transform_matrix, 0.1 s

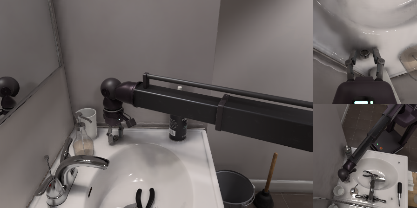R 948 347 876, 0 0 -100, -12 99 0, 37. Camera 272 774 1423, 65 -60 -46, -68 -73 0
matrix: -0.993 -0.116 -0.001 0.948 -0.116 0.993 0.002 0.347 0.001 0.003 -1.000 0.876; gripper: 0.037

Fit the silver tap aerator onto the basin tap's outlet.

matrix: -0.993 -0.116 0.000 0.947 -0.116 0.993 0.003 0.346 0.000 0.003 -1.000 0.876
